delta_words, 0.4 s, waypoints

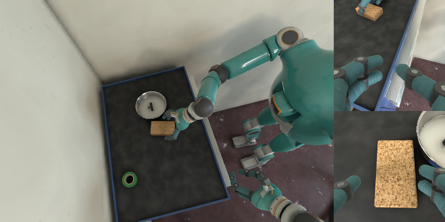R -69 837 312, -62 78 -1, -1 0 100, 78, tips 0 -48 146, 12 47 147, -12 47 146. L 186 737 90, -48 62 62, 84 14 52, 17, tips 0 18 145, 12 -17 146, -12 -17 146. Camera 888, -8 90 42, 100 8 0

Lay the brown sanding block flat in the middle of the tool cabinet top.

R right 6 down 28 away 11 cw 3 close 23t500508500i500485500m500485500 L right 0 tipaway 0 open 1t500500500i500500500m500500500
